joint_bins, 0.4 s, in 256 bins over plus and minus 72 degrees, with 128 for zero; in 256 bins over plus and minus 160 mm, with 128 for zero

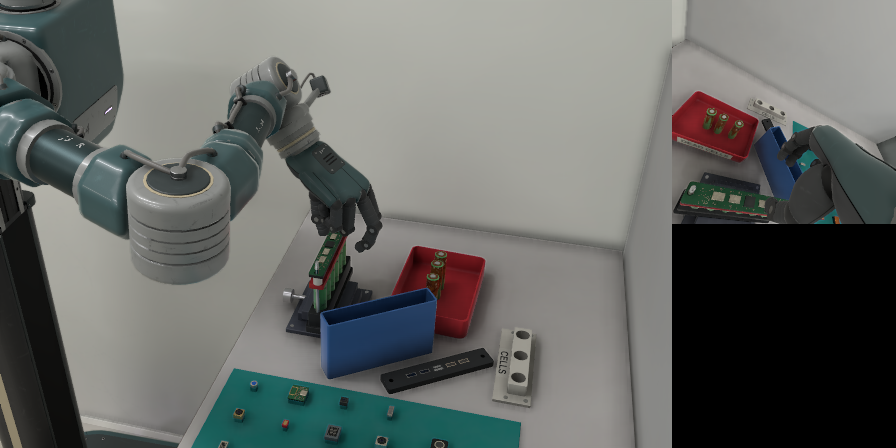R joints 86 28 -91 123 50 -104 110, 470 -7 962, 2 1 -100, 95 -32 1, 48, tips 15 16 124, 24 78 126, 7 78 125, -10 40 65, -22 39 59. Torso joints 682. Base. Camera 655 -917 1568, -18 83 -54, 98 21 0

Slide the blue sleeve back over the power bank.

136 126 117 117 138 127 148 127 128 128 128 128 128 128 128 128 128 128 128 128 128 128 128 129 128 128 128
